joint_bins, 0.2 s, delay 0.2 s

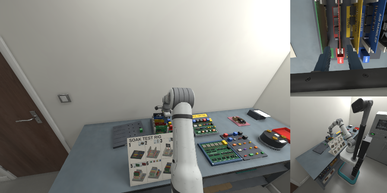R joints 14 42 86 0 52 -101, 655 -147 153, 0 0 -100, 100 -4 0, 32. Torso joints 583. Base. Camera 13 136 791, 86 -13 -49, -15 -99 0

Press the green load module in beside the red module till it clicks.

112 128 130 128 126 137 73 128 128 128 128
